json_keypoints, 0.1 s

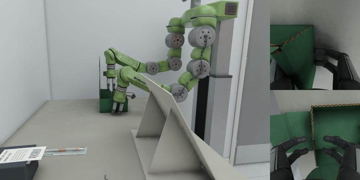R 544 -161 85, 1 4 -100, 4 100 4, 39, tips 18 -27 132, 18 28 132, -18 26 131, -18 -27 131. L 530 86 6, 20 -30 -93, 6 95 -30, 6, tips 18 4 124, 18 -18 126, -18 -17 129, -18 5 125. Base. Camera 605 1213 364, -16 -97 -20, -99 16 1
{"right": {"points": [543.4, -166.1, 204.4, 543.4, -190.7, 83.4, 545.5, -131.8, 85.7], "thumb": [18.3, -26.9, 131.9], "index": [18.4, 28.1, 131.6], "middle": [-18.4, 26.4, 131.5], "ring": [-18.4, -26.5, 131.5]}, "left": {"points": [506.6, 121.8, 117.5, 531.1, 98.0, 1.8, 529.6, 73.1, 9.5], "thumb": [18.4, 3.9, 123.6], "index": [18.4, -18.2, 125.5], "middle": [-18.4, -17.0, 129.1], "ring": [-18.4, 4.9, 125.4]}, "base": [0.0, 0.0, 0.000]}

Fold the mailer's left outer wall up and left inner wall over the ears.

{"right": {"points": [544.5, -156.2, 220.6, 547.2, -180.4, 98.8, 548.1, -116.0, 103.1], "thumb": [18.3, -30.1, 132.0], "index": [18.4, 30.9, 130.9], "middle": [-18.4, 30.2, 131.2], "ring": [-18.4, -30.6, 131.2]}, "left": {"points": [501.8, 122.9, 109.0, 530.5, 93.4, -4.2, 529.2, 74.5, 2.2], "thumb": [18.4, -4.7, 121.7], "index": [18.4, -1.8, 118.8], "middle": [-18.4, -1.6, 119.8], "ring": [-18.4, -3.8, 119.0]}, "base": [-0.1, -0.2, 0.000]}
